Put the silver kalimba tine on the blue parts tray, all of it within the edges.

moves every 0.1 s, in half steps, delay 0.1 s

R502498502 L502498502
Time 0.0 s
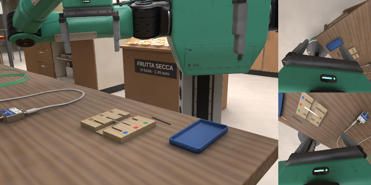C516 R470521412500600501400500499110e406506467 L553515351500600500400500499110e631486394

R504500499500494500500
R509504494500486500483
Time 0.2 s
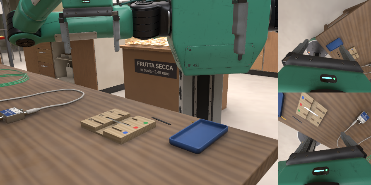C516 R470521412500600501400500498110e406506467 L553515351500600500400500499110e631486394

R515514483500478500500
R523524469498470500483
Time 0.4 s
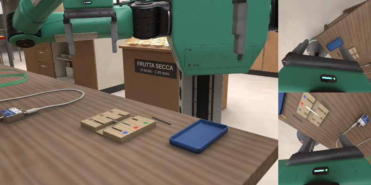C516 R471522411500600501400501491093e407506466 L552515351501600500400501499110e631486394

R529532462498466500500e514506458
R531536459500466500482e513500461
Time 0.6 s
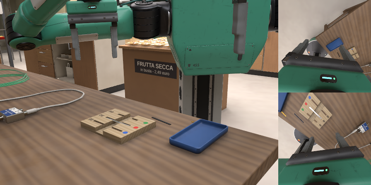C516 R474525407500600500402500479076e408508462 L552515351501600500400501499110e631486394

R529536462500466500500e516508458 L503498504
R529538462498466500483e515518460
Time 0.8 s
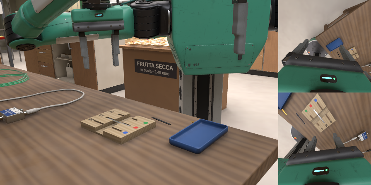C516 R478531401500600501407501463058e410509456 L553515351501600500400501499110e631486394

R528542464498466500500
R524546467498466500484
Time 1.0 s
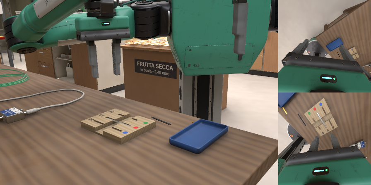C516 R480535398500600501411500454041e411510453 L553515351501600500400501499110e631486394

R521548473498468500500
R519548480498468500500
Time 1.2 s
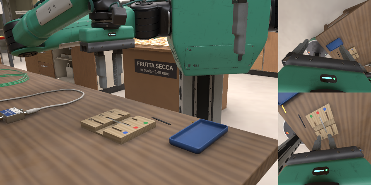C516 R483540394500600500418500443025e412512450 L553515351501600500400501499110e631486394

R512542488500470500500
R507532493500478500500
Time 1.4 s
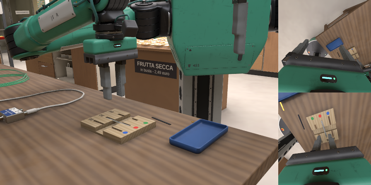C516 R485546392500600500426500433025e414514448 L553515351501600500400501499110e631486394

R504520497498486500500
R504510501
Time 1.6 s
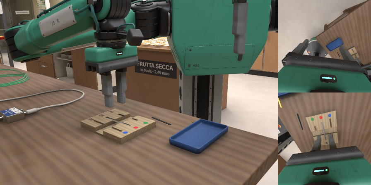C516 R485550391500600500432500427025e414516448 L553515351501600500400501499110e631486394

R502502502
hold
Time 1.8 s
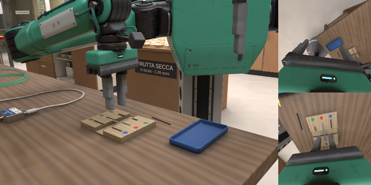C516 R485550391500600500432500427025e414516448 L553515351501600500400501499110e631486394

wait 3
R503498504
R503496506
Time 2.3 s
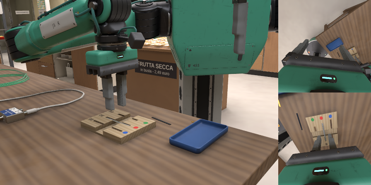C516 R485550391500600500432500427025e414516448 L553515351501600500400501499110e631486394

hold
R502496502
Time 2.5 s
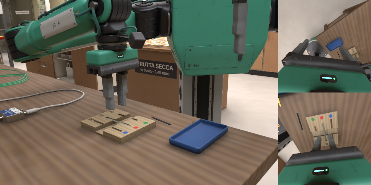C516 R485550391500600500432500427025e414516448 L553515351501600500400501499110e631486394

hold
hold
R502508502
